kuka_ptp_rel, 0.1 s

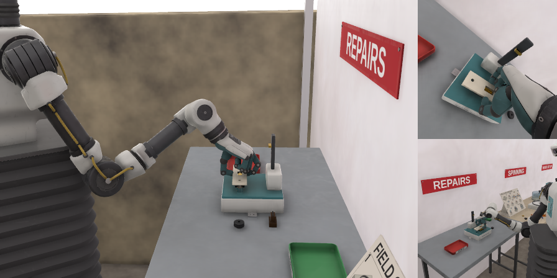R joints 21 6 101 -13 -88 31, 522 -317 71, 1 1 -100, 83 -56 0, 22, tips 16 22 106, 17 72 107, 6 45 63, -10 43 56, -22 42 51. Torso joints 352. Base. Camera -153 -1356 591, 46 83 -31, 87 -49 -2

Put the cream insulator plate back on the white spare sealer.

PTP_REL {A1 -0.16, A2 -0.01, A3 -0.27, A4 -0.02, A5 0.42, A6 0.11}
GRIP(6.6)
